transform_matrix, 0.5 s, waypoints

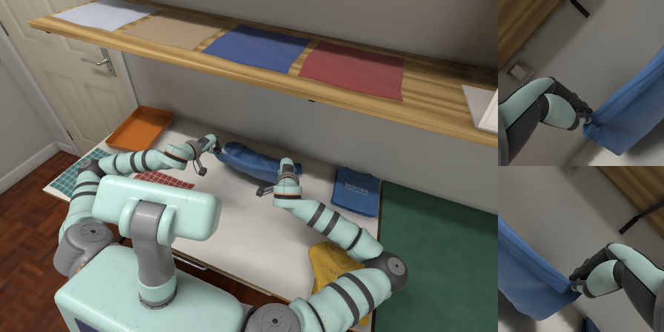R 602 -110 996, 55 12 -83, 81 17 56, 0, tips 10 32 104, 18 41 105, 3 43 106. L 601 141 995, 55 -12 -83, -81 17 -56, 0, tips 11 -34 104, 18 -42 106, 4 -39 105. Base. Camera 7 -189 1641, 64 22 -74, 38 -92 5
right matrix: -0.204 0.810 0.550 0.602 0.979 0.166 0.119 -0.110 0.005 0.563 -0.827 0.996; gripper: 0.000; thumb: 0.010 0.032 0.104; index: 0.018 0.041 0.105; middle: 0.003 0.043 0.106
left matrix: -0.206 -0.811 0.548 0.601 -0.979 0.169 -0.118 0.141 0.003 -0.561 -0.828 0.995; gripper: 0.000; thumb: 0.011 -0.034 0.104; index: 0.018 -0.042 0.106; middle: 0.004 -0.039 0.105
base: 0.000 0.000 0.000

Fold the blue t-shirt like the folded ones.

right matrix: -0.204 0.890 0.408 0.550 0.979 0.185 0.086 -0.109 0.001 0.417 -0.909 0.950; thumb: 0.019 0.070 0.080; index: 0.015 0.015 0.088; middle: 0.004 0.028 0.096
left matrix: -0.205 -0.890 0.408 0.549 -0.979 0.187 -0.083 0.141 -0.002 -0.416 -0.909 0.948; thumb: 0.019 -0.072 0.079; index: 0.014 -0.014 0.088; middle: 0.005 -0.026 0.096
